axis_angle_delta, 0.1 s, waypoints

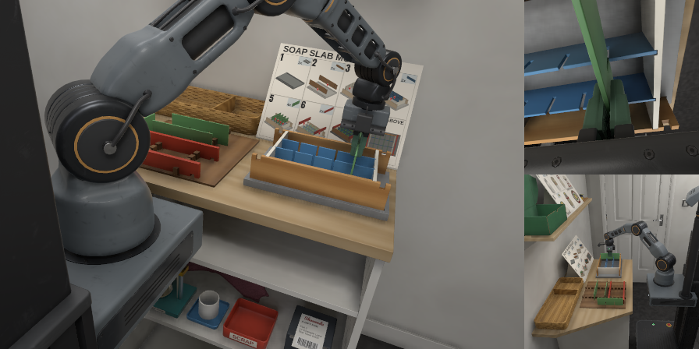R 500 -331 106, 0 0 -100, 2 -100 0, 3. Base. Camera -315 -343 415, 86 24 -46, 32 -94 11

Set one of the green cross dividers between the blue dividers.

position: 0.3 -0.1 -1.0; rotation: 0.33 -0.94 -0.09 0.4; gripper: 0.0
base: 0.0 0.0 0.0
